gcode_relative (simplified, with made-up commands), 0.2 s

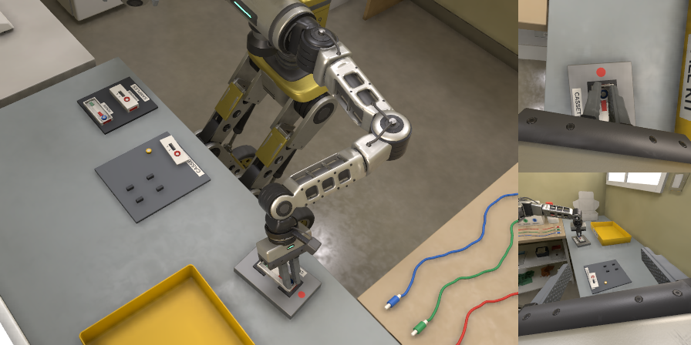R 365 -111 329, 31 93 -19, 92 -25 28, 110. L 385 595 47, 3 44 -90, 100 -7 0, 13. Base. Camera 830 944 1141, -41 -45 -79, -81 59 8

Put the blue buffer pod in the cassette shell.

T2 G91 G1 X0.0 Y0.2 Z-0.4 A0.0 B0.0 C0.0 S28.0
